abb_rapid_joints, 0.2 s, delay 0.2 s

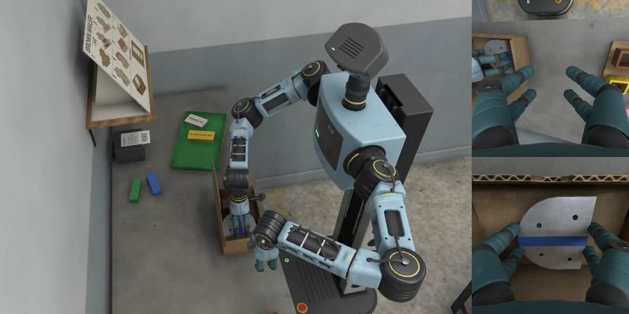R joints 59 12 -82 91 59 -92 -12, 402 27 28, 0 -1 -100, 2 100 -1, 84, tips 19 -45 131, 19 55 132, -19 55 131, -19 -46 131. L joints 103 82 -105 125 101 -77 -50, 381 260 172, 0 -26 -97, 2 96 -26, 40, tips 19 27 131, 19 -28 131, -19 -28 131, -19 28 131. Torso joints 727. Base. Camera 575 890 1249, -13 -69 -72, -98 20 -1
T_ROB_R: MoveAbsJ [58.5,11.6,-81.7,91.0,59.1,-92.0,-12.1], vmax, fine, tool0;
T_ROB_R: g_MoveTo 84.1;
T_ROB_R: Set_thumb [19.3,-45.3,130.8];
T_ROB_R: Set_index [18.6,55.0,131.6];
T_ROB_R: Set_middle [-18.6,55.1,131.4];
T_ROB_R: Set_ring [-18.6,-46.2,131.4];
T_ROB_L: MoveAbsJ [102.7,81.6,-105.1,125.1,101.3,-76.6,-49.6], vmax, fine, tool0;
T_ROB_L: g_MoveTo 39.6;
T_ROB_L: Set_thumb [18.5,27.5,130.6];
T_ROB_L: Set_index [18.6,-28.4,130.9];
T_ROB_L: Set_middle [-18.6,-28.3,131.0];
T_ROB_L: Set_ring [-18.6,27.9,131.0];
Set_torso [727.0];
Set_base [0.0,0.0,0.0];

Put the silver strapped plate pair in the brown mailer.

T_ROB_R: MoveAbsJ [57.8,11.9,-82.2,90.7,58.4,-90.8,-12.4], vmax, fine, tool0;
T_ROB_R: g_MoveTo 69.1;
T_ROB_R: Set_thumb [18.8,-24.4,129.0];
T_ROB_R: Set_index [18.6,21.8,131.4];
T_ROB_R: Set_middle [-18.6,20.9,131.1];
T_ROB_R: Set_ring [-18.6,-14.2,127.2];
T_ROB_L: g_MoveTo 39.9;
T_ROB_L: Set_thumb [18.5,27.0,130.2];
T_ROB_L: Set_index [18.6,-28.0,130.7];
T_ROB_L: Set_middle [-18.6,-28.2,130.7];
T_ROB_L: Set_ring [-18.6,27.3,130.9];
Set_base [-0.1,0.2,0.0];
